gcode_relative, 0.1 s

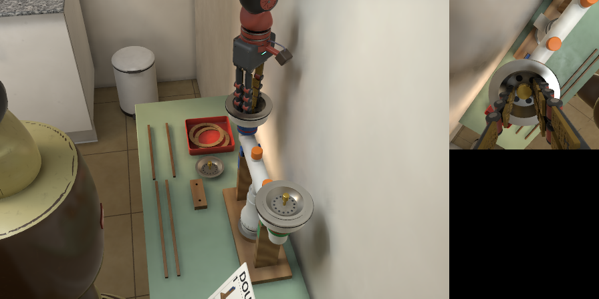R 582 133 328, -1 -1 -100, -77 -64 1, 31. Camera 351 -675 1011, 15 69 -71, 98 -19 2

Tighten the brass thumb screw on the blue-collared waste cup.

G91 G1 X0.0 Y0.0 Z0.0 A0.0 B0.0 C0.0 S14.4
